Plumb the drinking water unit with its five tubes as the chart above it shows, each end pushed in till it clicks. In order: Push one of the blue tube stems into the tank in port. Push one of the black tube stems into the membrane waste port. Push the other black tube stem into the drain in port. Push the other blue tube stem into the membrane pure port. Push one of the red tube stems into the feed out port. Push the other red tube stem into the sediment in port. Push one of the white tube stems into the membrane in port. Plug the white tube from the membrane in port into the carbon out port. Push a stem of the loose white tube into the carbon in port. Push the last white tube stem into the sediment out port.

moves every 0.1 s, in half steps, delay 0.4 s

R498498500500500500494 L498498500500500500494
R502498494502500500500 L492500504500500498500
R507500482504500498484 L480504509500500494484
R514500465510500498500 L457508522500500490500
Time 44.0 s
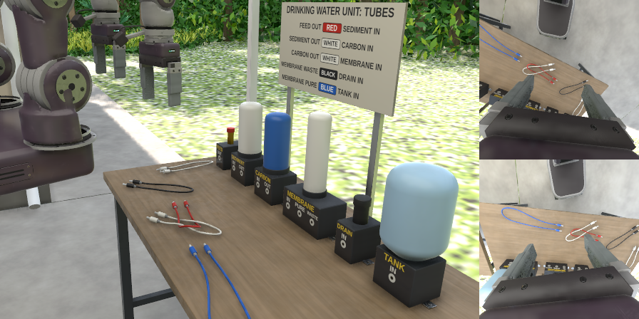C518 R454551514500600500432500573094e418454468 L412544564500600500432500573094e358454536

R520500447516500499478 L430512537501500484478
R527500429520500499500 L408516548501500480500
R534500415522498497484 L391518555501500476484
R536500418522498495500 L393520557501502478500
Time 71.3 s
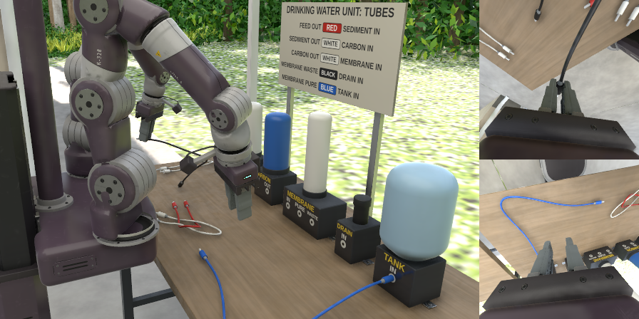C518 R501596463510595528452480586027e441499458 L420606623475596511463502407014e413506569

L588498410496554498500
L588500410496554498500
L590500410496554498500
L590500410496554498500
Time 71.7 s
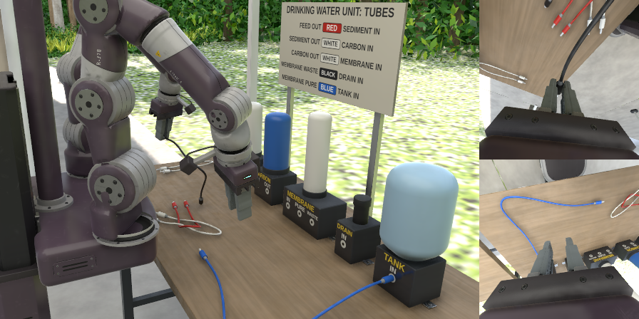C518 R501596462511595528452480586027e441499459 L440599604480596521429501430014e412503555

L590500408496554498500
L590500408496554498500
L590500408498554498500
L590500408498554500500
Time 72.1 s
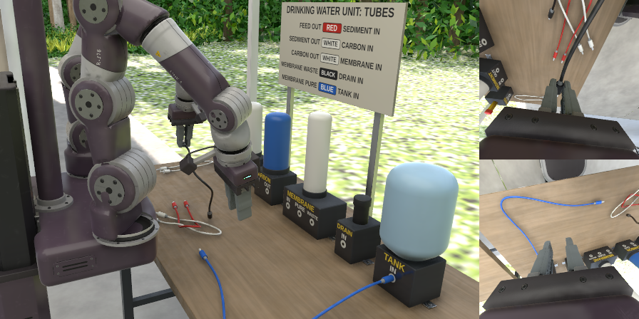C518 R501596462511595528452480586027e441499459 L457599587488596527409500459014e415502549

L590500408498556500500
L590500408496556498500
L590500408496554498500
L590502408498554498500
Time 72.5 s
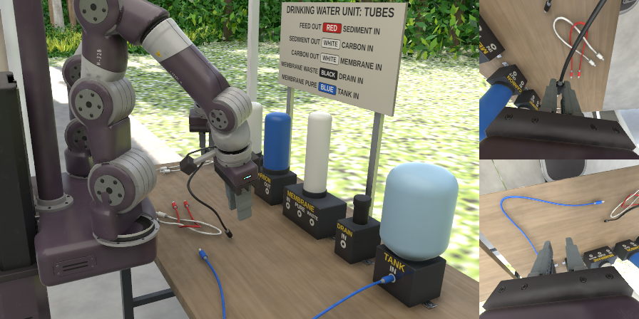C518 R501596462511595528452480586027e441499459 L479599565501596529400500503014e422504545

L588504408498554498500
L582518414498550498500
L574538421498546498500
L565562431496542498500
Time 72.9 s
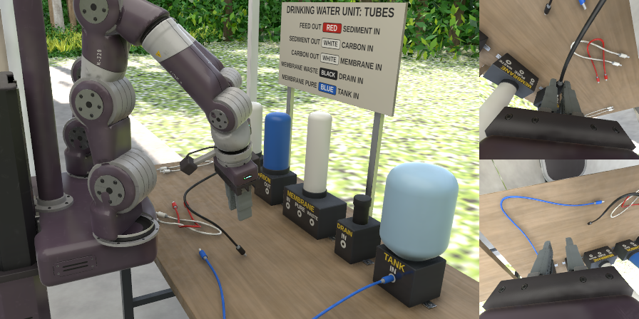C518 R501596462511595528452480586027e441499459 L499599545511596526409499542014e433507539

L555582440496536498500
L551594446498532498500
L548598452498530498500
L550588468498526498500
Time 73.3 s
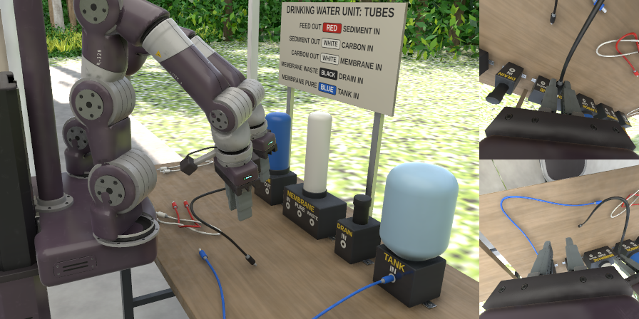C518 R501596462511595528452480586027e441499459 L515603529518596521427499568014e445515532

L553574488500520496500
L555554515500512494500
L560534537500506492500
L558522547502504492500
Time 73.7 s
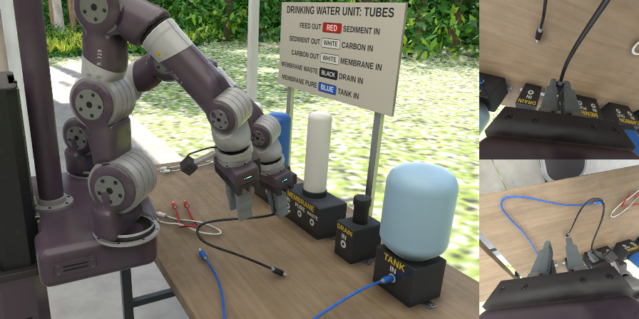C518 R501596462510595528452480586027e441499459 L528625517522596514448499585014e459529525

L552516546502502494500
L538510536502500494500
L525504525
L511502513
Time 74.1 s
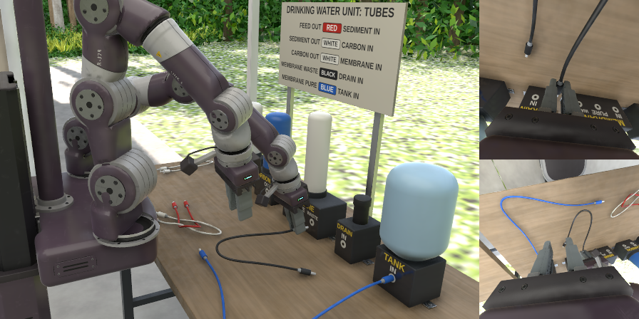C518 R501596462510595528452480586027e440499459 L541636521527596513455500589014e468542526

L504500506
L500498502
hold
hold
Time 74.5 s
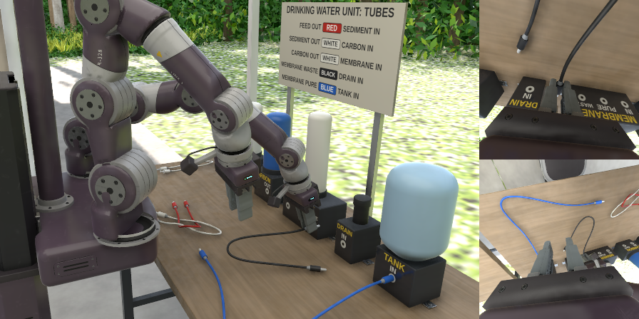C518 R501596462510595528452480586027e441499459 L548638527529595514455500589014e472548530

hold
hold
L496498502
hold
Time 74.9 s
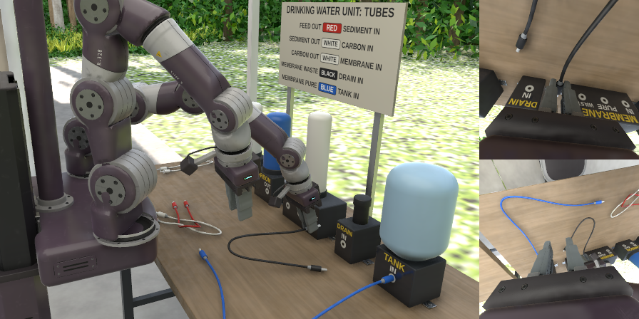C518 R501596462510595528452480586027e441499459 L549638528529594514455500589014e473549530

L496496502
hold
hold
L494502510
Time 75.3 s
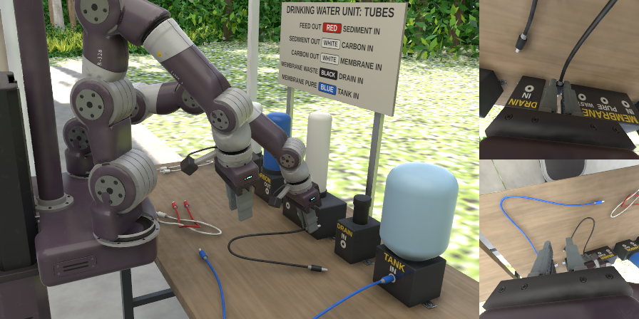C518 R501596462510595528452480586027e441499458 L549638528529594514455500589014e473549530

L491506520
L486510535
L482514547
L480516553
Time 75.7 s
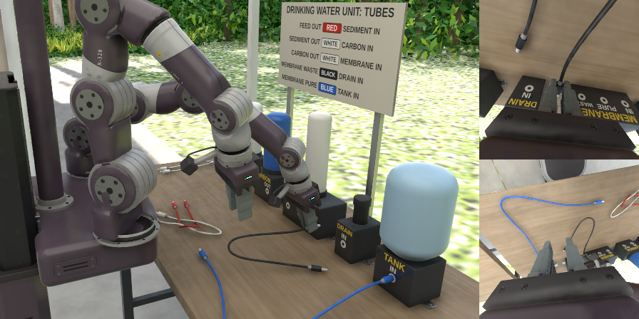C518 R501596462510595528452480586027e441499458 L549638528530594514455500589014e473549530

L480518553502500500500
L488512547
L494510538
L501504522
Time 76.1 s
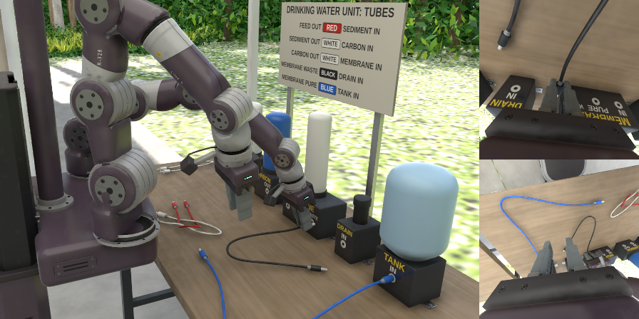C518 R501596462510595529452480586027e441499459 L546641536530594514455501589014e472548534

L504500510
hold
hold
hold
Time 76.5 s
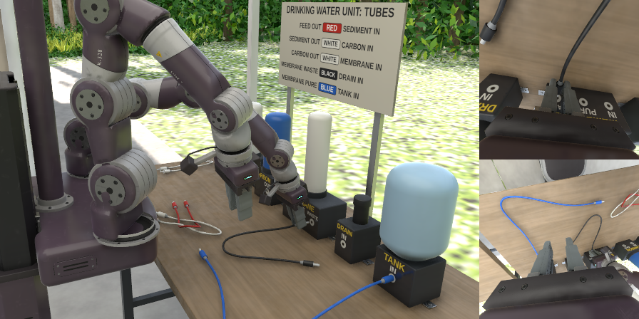C518 R501596462510595529452480586027e441499459 L544644546529594515455500589014e472547539

hold
L502498502
L508496504
L510496504
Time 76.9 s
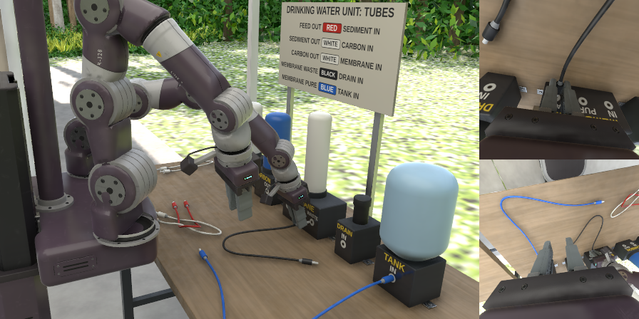C518 R501596462510595528452480586027e441499459 L545644546530594515455500589014e473548540

L508498504
L508498506
L510496506
L512496507
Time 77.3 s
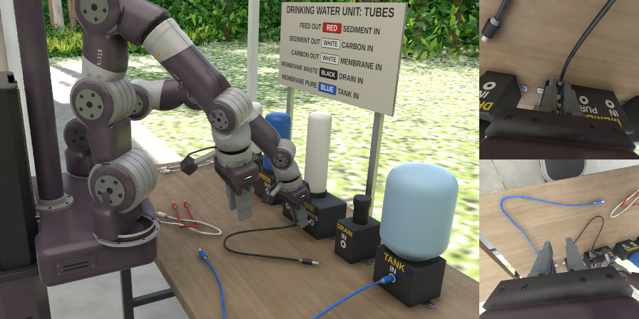C518 R501596462510595528452480586027e441499459 L546644547530594515455500589014e473549540

L514494509
L514494509502500496500
L514494509502500494500
L514494509
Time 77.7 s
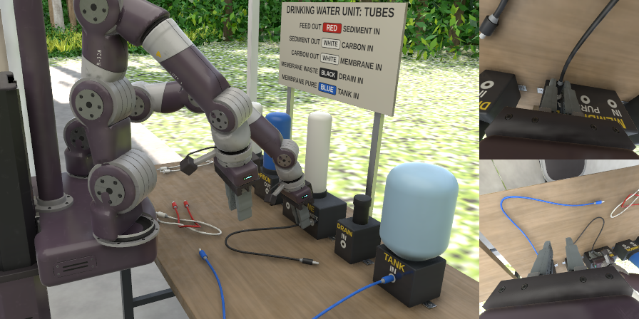C518 R501596462510595529452480586027e441499458 L548645547528595515455500589014e474551540

L518494509
L522494511502500494500
L522494511
L522494511
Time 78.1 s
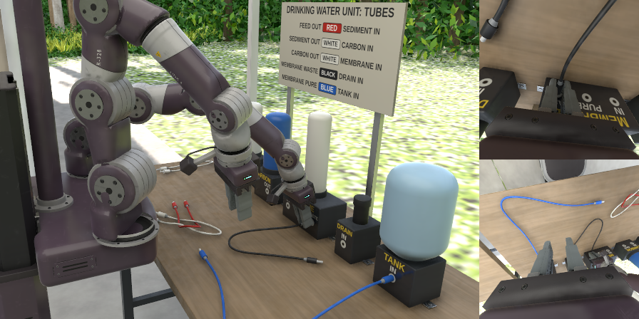C518 R501596462510595529452480586027e441499458 L549645548529595515455499589014e475552541

L527494513500500492500
L502502502500500500500
hold
hold
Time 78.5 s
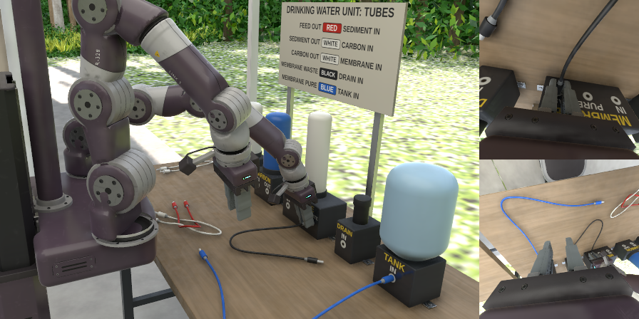C518 R500596462511595529452480586027e441499458 L550645549529594516455499590014e475554541

hold
hold
L500498502500500500500
hold
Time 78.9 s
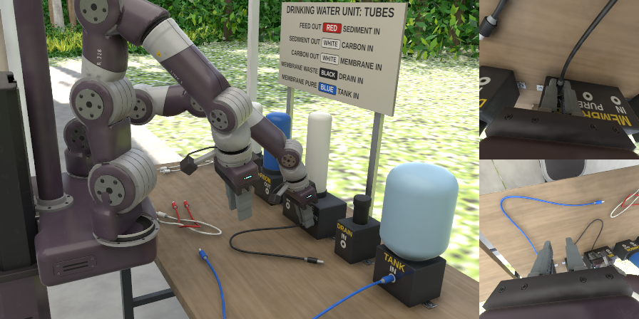C518 R501596462510595528452480586027e441499459 L550645549528595516455498589014e475554541

hold
hold
L498498500
hold
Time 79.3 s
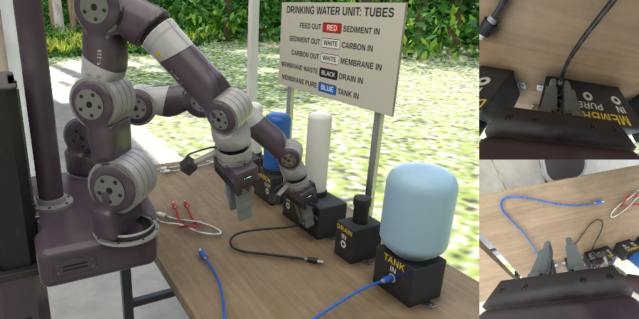C518 R501596462510595528452480586027e441499458 L550645549528595516455498589014e475554541

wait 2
R504506508498504500500 L500500502
R513516519496508502500 L502500502500500500509
R527530533494516506500
R540542546492522508500 L502500502498500498510
R551554560490528510500
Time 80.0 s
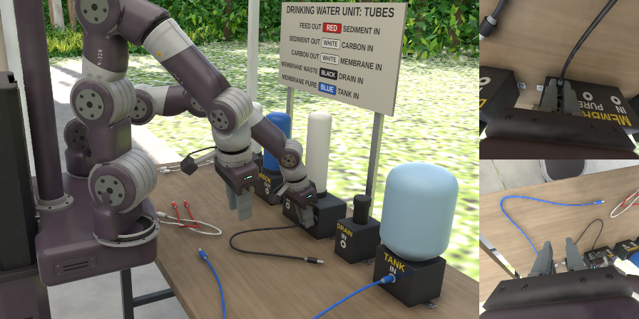C518 R501596462510595528452480586027e441499459 L550645549528595516455498589014e475554541

R557562569488532509500 L498498502500500500505
R559566573490534508500 L492488498
R561564575492534502500 L482476495
R563564575492534494500 L468460491
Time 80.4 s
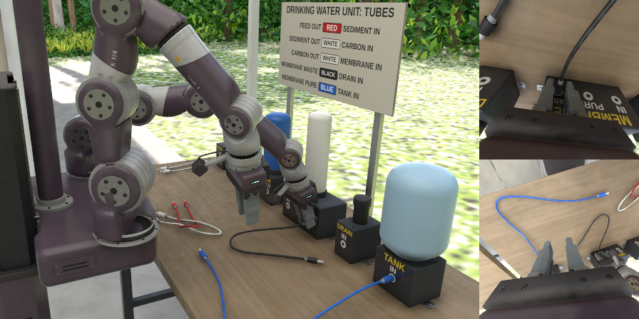C518 R507603469509597522463482591027e450500458 L550645549529595515455499589024e476554541

R565564575493534488500 L456446492
R565564575493534484500 L438442499498500500500
R565564575493532480500 L421442510496502502500
R563562573493530480500 L407448526494502502500
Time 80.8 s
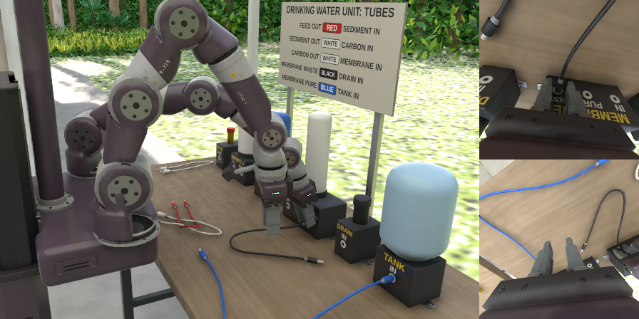C518 R520618484506599511488490599027e473506466 L549643548529595515455499589029e474551541

R559560569493526482500 L394454537494502502500
R551552558495518486500 L388458543492502502500
R540544546496510492500 L388460543492500504500
R527530529 L388460543494500504500
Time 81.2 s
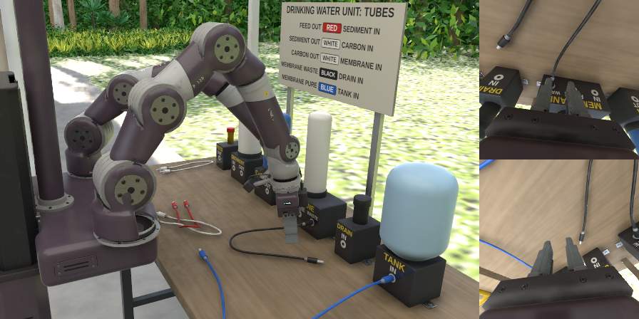C518 R534632500517598501512497599027e488518481 L537632548530594514456500590029e465535541

R515516519500502496500 L388460543494502502500
R506504508 L386460545494502502500
R500500502 L386460545494502504500
L388460543492502504500
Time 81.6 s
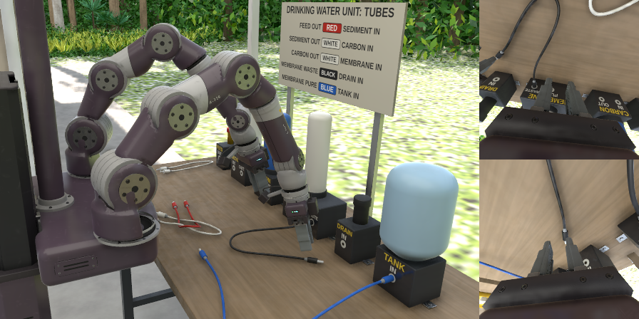C518 R545645513525597492526501596027e495533493 L514622557530595508457506590029e448518547

L388460543492500504500
Re498500500 L388460545494500504500e418472492
Re498502500 L388462545494502502500e429472485
L388462543494502502500
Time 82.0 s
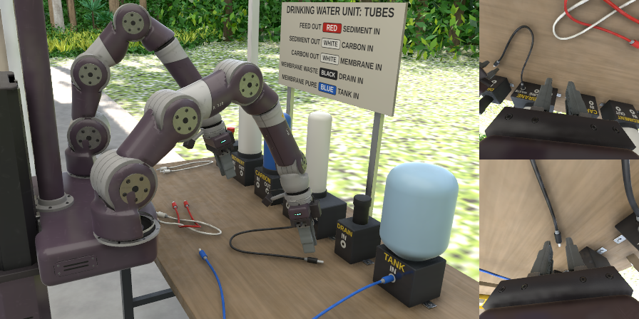C518 R547647515526596492527501596027e497536495 L490614566530595503459510591029e428508551

L390462541494502504500
L400466537494500504500
L414472532494500504500
L439480523
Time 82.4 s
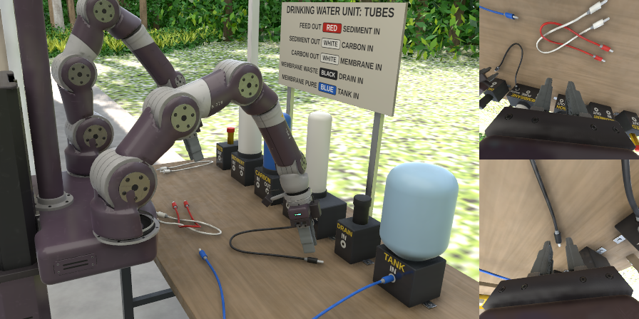C518 R547647515527596492527500596027e497536495 L466605575531595497460516590029e409502549

L461486514
L480492507
L492496502500500502500
hold
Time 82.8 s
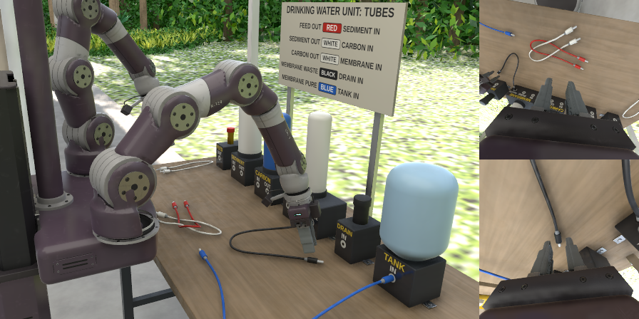C518 R547647515527596492527500596027e497536495 L445598583531595492461521590029e400500542

hold
hold
hold
R498496498
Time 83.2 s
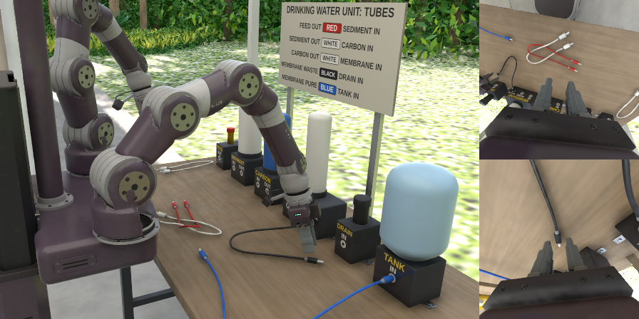C518 R547647515527596492527500596027e497536495 L440596586530595491461521590029e400500541

hold
hold
hold
R498500500
R498504500500502498500
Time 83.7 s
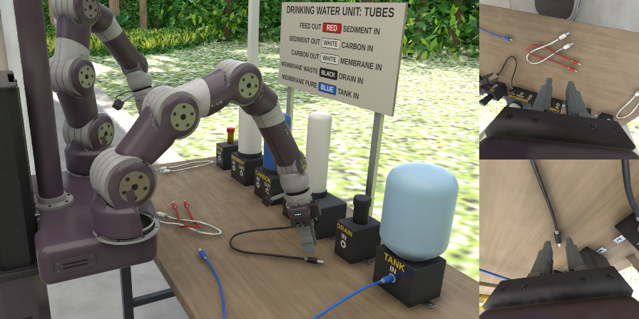C518 R547647515527596492527500596027e497536495 L440596586529595491460521589029e400500541

R498506498
R500508496500504496500
R500508496
R498506498500504498500
R498506498500504496500
R498508498
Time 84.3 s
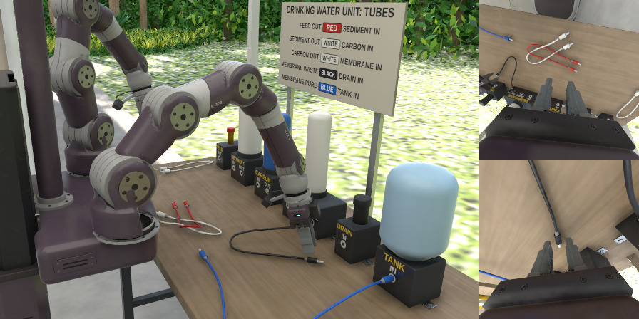C518 R547648515527596492528500596027e497537495 L440596586529595491460521590029e400500541

R498508498500502498500
R498508498
R498508500
R498510500
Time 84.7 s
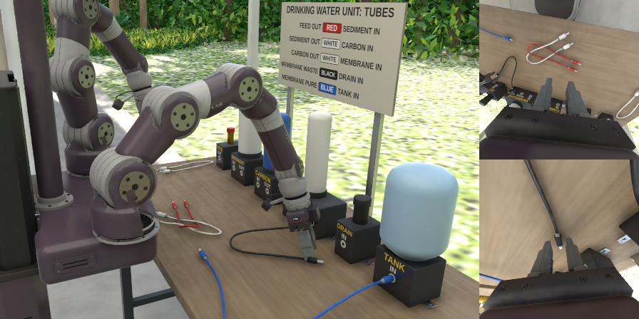C518 R547650515529595491531500595027e497539496 L440596586529595491460521590029e400500541

R500510498
R500510498
R498508498
R498508500
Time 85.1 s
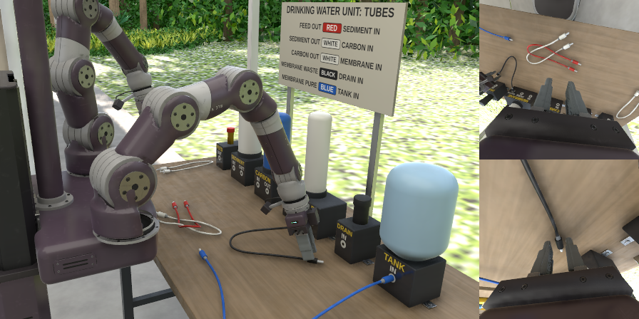C518 R547652515530595490532499595027e497540496 L440596586529595491460521590029e400500541

R498510500
R498510498
R498498498
hold
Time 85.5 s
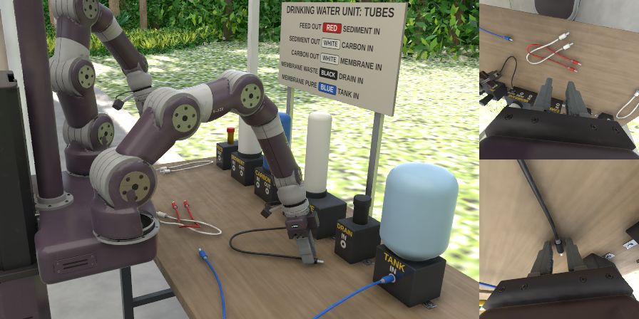C518 R547655515530595490532499595027e498542497 L440596586529595491460521590029e400500541

hold
hold
hold
hold
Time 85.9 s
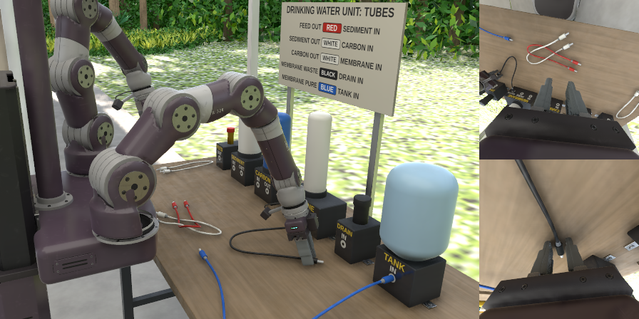C518 R547656515530595490532499595027e498543497 L440596586529595491460521590029e400500541

R500498500500500500494
hold
R500500498
hold
R498500498500500500478
hold
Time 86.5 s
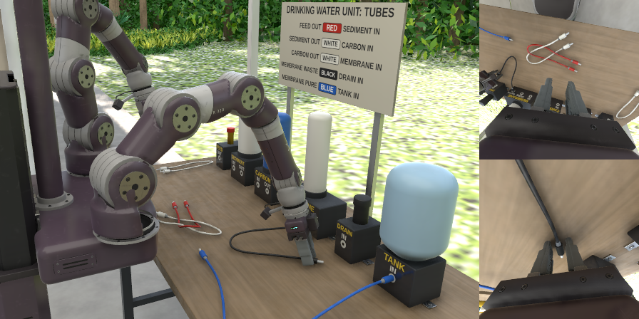C518 R547656515530595490532499595027e498543497 L440596586529595491460521590029e400500541

hold
R502492502
R502484504
R500468508500498498500
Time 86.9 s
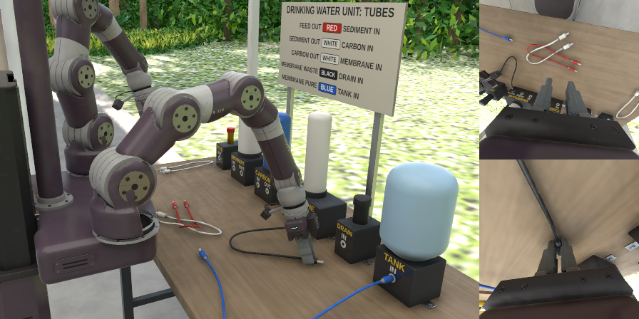C518 R547656515530595490532500595013e498543497 L440596585529595491460521590029e400500541

R497454514500494500500
R495448520500484500500
R491448528500470500500
R484456533498452502500
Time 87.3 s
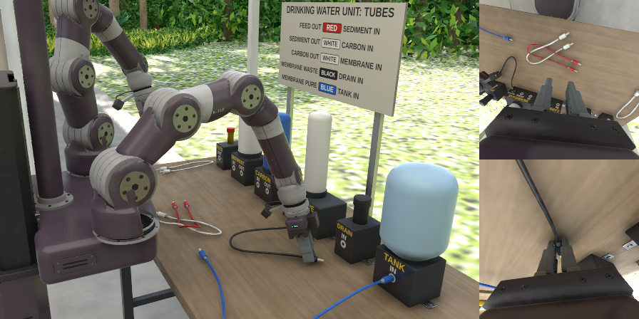C518 R547655515530595490532500595013e498542497 L440596586529595491460521589029e400500541

R478466537498436502500
R482476535500432502500
R493482530502436502500
R507490520502450500500
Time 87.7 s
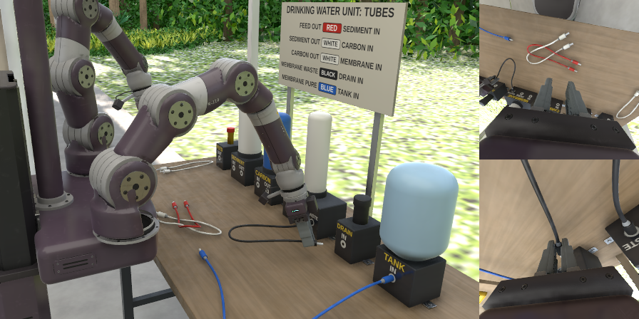C518 R546644520531595494519499598013e494535496 L440596586529595491460521589029e400500541

R522496511500466500500
R526500503500480500500
R522502497500492500500
R514502497
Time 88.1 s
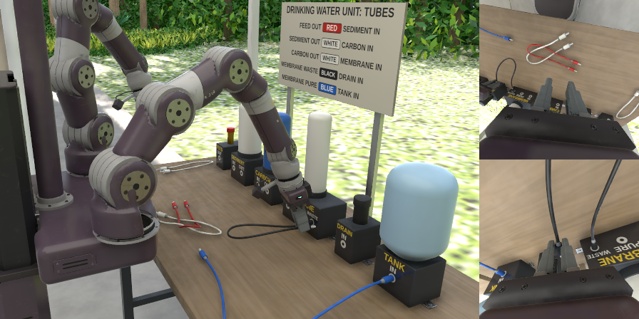C518 R543639527530595506477501597013e491529495 L440596586529595491460521590029e400500541

R504500498
hold
hold
R502502490
